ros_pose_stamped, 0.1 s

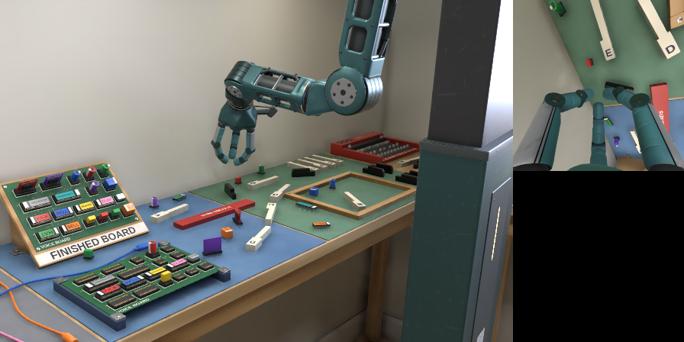R 476 -71 90, 25 -10 -96, -53 82 -22, 17, tips 0 -17 152, 15 8 152, -14 8 152. Base. Camera -404 1022 469, 57 -77 -28, -80 -60 2
pose: {position: {x: 0.4761, y: -0.0710, z: 0.0897}, orientation: {x: -0.289, y: 0.948, z: -0.084, w: 0.104}}
gripper: {position: 0.0169}
thumb: {thumb_x: 0.0000, thumb_y: -0.0171, thumb_z: 0.1522}
index: {index_x: 0.0146, index_y: 0.0084, index_z: 0.1524}
middle: {middle_x: -0.0141, middle_y: 0.0082, middle_z: 0.1524}
base: {forward: 0.0000, left: 0.0000, turn_left: 0.000}

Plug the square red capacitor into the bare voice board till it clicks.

pose: {position: {x: 0.4921, y: -0.1097, z: 0.0674}, orientation: {x: -0.377, y: 0.923, z: -0.066, w: 0.037}}
gripper: {position: 0.0173}
index: {index_x: 0.0149, index_y: 0.0084, index_z: 0.1526}
middle: {middle_x: -0.0145, middle_y: 0.0082, middle_z: 0.1525}
base: {forward: 0.0001, left: 0.0000, turn_left: -0.001}
